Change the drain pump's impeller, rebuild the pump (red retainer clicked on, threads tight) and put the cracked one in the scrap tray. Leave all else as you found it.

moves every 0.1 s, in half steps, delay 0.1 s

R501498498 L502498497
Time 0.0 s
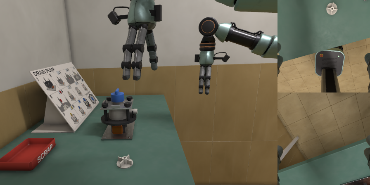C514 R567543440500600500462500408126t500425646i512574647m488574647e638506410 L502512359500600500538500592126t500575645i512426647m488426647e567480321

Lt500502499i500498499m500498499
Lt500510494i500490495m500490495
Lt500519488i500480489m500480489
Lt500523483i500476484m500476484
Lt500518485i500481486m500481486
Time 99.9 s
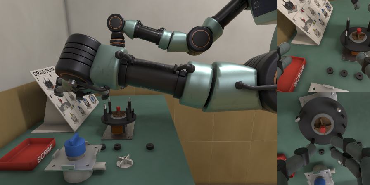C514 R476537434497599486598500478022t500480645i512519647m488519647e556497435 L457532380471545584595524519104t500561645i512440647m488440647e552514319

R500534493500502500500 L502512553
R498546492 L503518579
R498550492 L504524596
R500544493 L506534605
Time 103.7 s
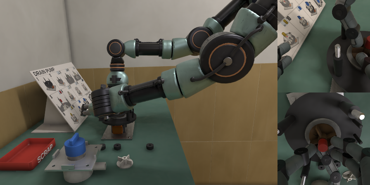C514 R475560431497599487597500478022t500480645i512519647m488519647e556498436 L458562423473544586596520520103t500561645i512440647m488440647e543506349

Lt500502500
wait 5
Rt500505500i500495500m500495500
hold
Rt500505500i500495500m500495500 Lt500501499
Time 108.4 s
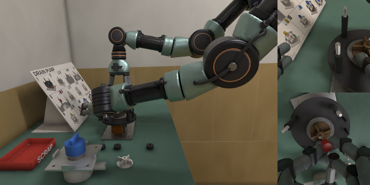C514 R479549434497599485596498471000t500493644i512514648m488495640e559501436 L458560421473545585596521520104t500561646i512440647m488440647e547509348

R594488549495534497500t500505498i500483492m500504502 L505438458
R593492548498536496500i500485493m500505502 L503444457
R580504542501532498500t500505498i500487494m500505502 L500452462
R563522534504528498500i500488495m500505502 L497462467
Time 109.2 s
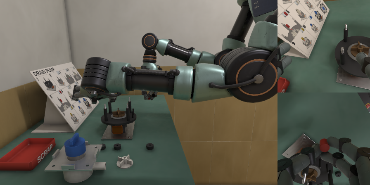C514 R507556449492599486572497431001t500489646i512513647m488502644e587519440 L458543408472545585595523519104t500561646i512440647m488440647e552514340

R503596499
R503580499503502502500
R503562499
R501540498503500502500
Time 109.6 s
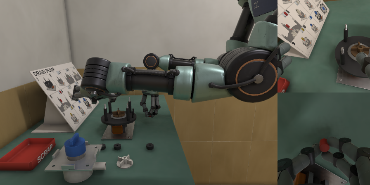C514 R507577449491599490567498426002t500489646i512513647m488503645e591520440 L458543408472545585595523519104t500561646i512440647m488440647e552514340

R501516498
R503502499i500491496
hold
hold
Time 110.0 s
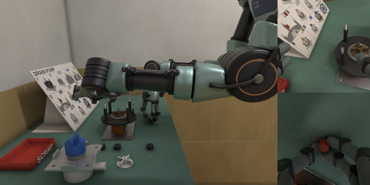C514 R507582449490599491567500426002t500489646i512512646m488503645e591520440 L458543408472545585595523519104t500561646i512440647m488440647e552514340

hold
Rt500504499i500493498 L509502477496500495500t500496500i500503500m500503500
Rt500501500i500498500 L520506449492498490500t500488500i500511500m500511500
Rt500499500i500501500m500501500 L533512420486496484500m500511500
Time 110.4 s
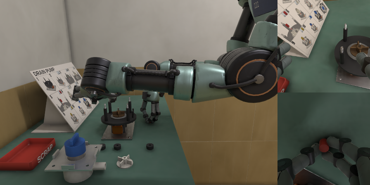C514 R507582449490599491567500426002t500489646i512513646m488503645e591520440 L459543406473547584596522519103t500560646i512441647m488441647e553514339

R503498499t500498500i500502500m500503500 L544514398479496480500t500492500i500511500m500511500
R503494499t500497499i500504500m500504500 L554512390475494475500t500495500i500511500m500511500
R503484499t500496499i500505500m500505500 L559510393475492475500t500496500i500511500m500512500
R502466501t500492499i500508500m500512501 L565506395473492476500t500495500i500511500m500512500
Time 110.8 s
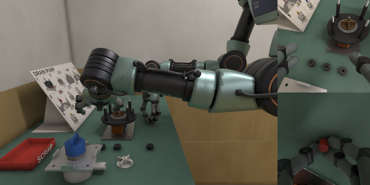C514 R507582449490599491567500426007t500486646i512515646m488505645e592520440 L468546385477562575597510521078t500549646i512454647m488454647e559518326

R502454501t500494500i500505500m500512501 L570502398470492477500t500493500i500512500m500512500
R495450509502500504500i500502500m500510501 L574498403467490477500t500492500i500512500m500512500
R487446518504500509500m500506501 L579494403464490478500t500491500i500512500m500511500
R483428527505500515500 L580490408464488478500t500488500i500506500m500506500
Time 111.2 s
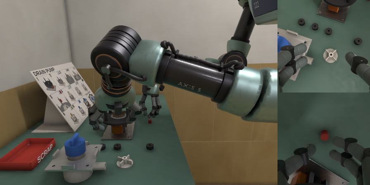C514 R507573450489599492567501426023t500479645i512521646m488517646e591520439 L483548362485580558596499527057t500542646i512467647m488468647e567518309

R482408533507502519500 L583486412463486480500t500488500i500505500m500504500
R484394537509502520500 L587478413461484483500t500496499i500504499m500504499
R491394534509502520500 L587474420460484485500t500483495i500516496m500515496
R497392531511502521500 L583472427462486486500t500496499i500503499m500503499
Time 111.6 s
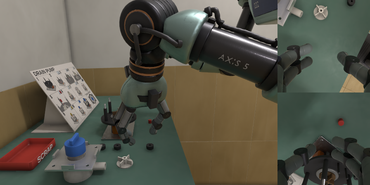C514 R502554457476597497565514426024t500479645i512520646m488520646e591520441 L501545341492594532592494538038t500530646i512475647m488475647e575514293

R505390529511502521500 L575470436466486491500t500484496i500510497m500510497
R513392525511502521500 L554476454474490493500t500504502i500492502m500493502
R519392523510502522500 L538482469482494496500
R522400521511500521500 L518490486490496496500i500492502
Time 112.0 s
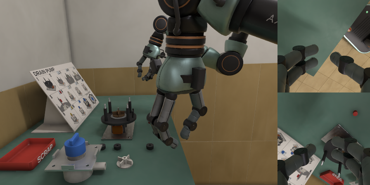C514 R503530463461592505561530426024t500479645i512520646m488520646e590520444 L516540327497600508587499548017t500518643i512484645m488484644e581508282

R526414516508500517500 L507496497
R521436511506502513500 L502498501500500500500
R516460508504502509500
R511478502
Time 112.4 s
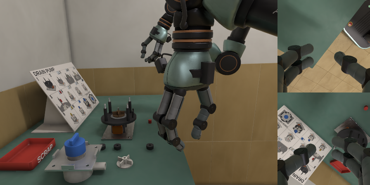C514 R507511466449585511555543428024t500479645i512520646m488520646e589520446 L518538325498600503587500550032t500525645i512476647m488476647e581507280

hold
hold
hold
hold
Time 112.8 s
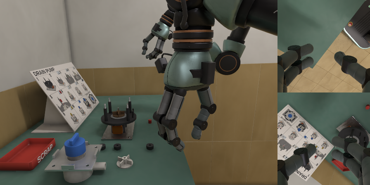C514 R508509467447584512554544428024t500479645i512520646m488520646e589520447 L519538325498600503587500550032t500525645i512476647m488476647e581507280

hold
R506498501
hold
R503498502
hold
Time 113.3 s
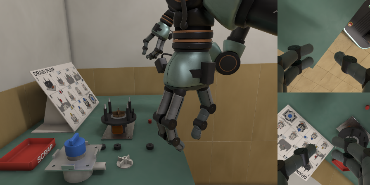C514 R508509467447584512554544428024t500479645i512520646m488520646e589520447 L518538325498600504587500550032t500525645i512476647m488476647e581507280

hold
hold
B504498493
B511493480
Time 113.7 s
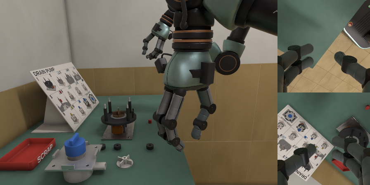C514 R508509467447584512554544428024t500479645i512520646m488520646e589520447 L518539325498600504587500550032t500525645i512476647m488476647e581507280

B518488466
B525483455
B531479443
B534477437
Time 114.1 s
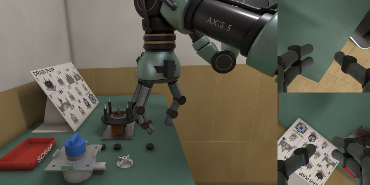C514 R512508487449584518545544423024t500479645i512520646m488520646e590520457 L505538345498600504592500539032t500526645i512476647m488476647e565507291

B536475431
B537474429
B537474429
B536474432
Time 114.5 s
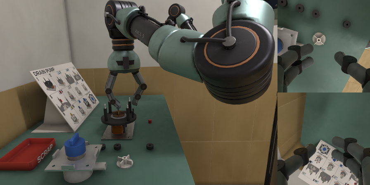C514 R523509523454584528528544415024t500479645i512520646m488520646e593520475 L486539385499600504598500519032t500526645i512476647m488476647e535507319

B533476437
B528480446
B522486458
B516490470
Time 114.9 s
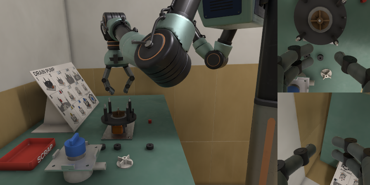C514 R539509552460584536512544411024t500479645i512520646m488520646e599520492 L478539423500600503600500501032t500526645i512476647m488476647e512507349

B508495485
hold
hold
hold
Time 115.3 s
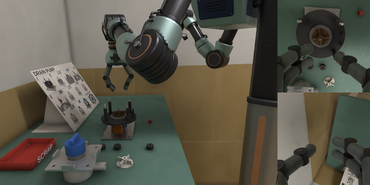C514 R544509557461584538508544411024t500479645i512520646m488520646e602520497 L478538431500600504600500497032t500526645i512476647m488476647e507507359

hold
hold
hold
hold
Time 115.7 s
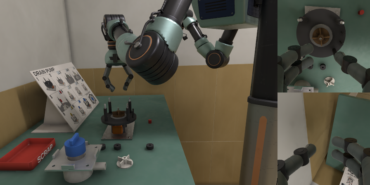C514 R543509556461584538508544411024t500479645i512520646m488520646e602520497 L477539431500600504600500497032t500526645i512476647m488476647e507507360

hold
hold
hold
L503514502
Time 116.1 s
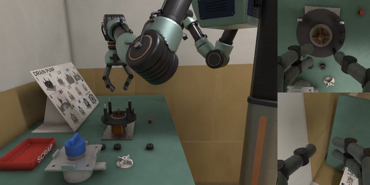C514 R543509556461584538508544411024t500479645i512520646m488520646e602520497 L477538430500600504600500497032t500526645i512476647m488476647e507507360

L507528504497500501500
L507534504
L505528503497502501500
L504516500
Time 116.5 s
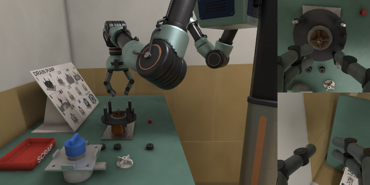C514 R543509556461584538508544411024t500479645i512520646m488520646e602520497 L478545431500600503600500497032t500526645i512476647m488476647e513512363

L503504499
hold
hold
L502520501499488502500
